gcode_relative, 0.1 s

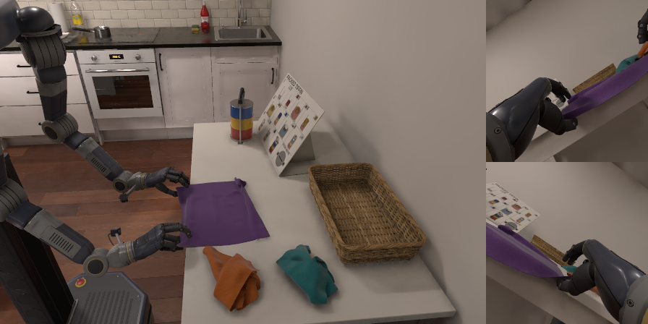R 484 -162 859, 85 20 -49, 48 11 87, 40, tips 15 20 125, 23 74 126, 6 74 126, -10 40 66, -22 39 59. L 462 112 837, 86 -20 -47, -46 10 -88, 44, tips 15 -17 124, 23 -77 125, 6 -77 125, -10 -41 66, -21 -39 60. Base. Camera 604 -872 1604, 7 83 -55, 100 -8 0

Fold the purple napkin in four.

T1 G91 G1 X-1.1 Y-0.5 Z-1.3 A0.0 B0.3 C0.0 S31.5
T1 M100 (thumb) 0.0 1.8 0.0
T1 M100 (index) 0.0 -1.2 0.0
T1 M100 (middle) 0.0 -1.8 0.0
T2 G91 G1 X-0.6 Y0.1 Z-0.3 A0.0 B0.3 C0.0 S37.8
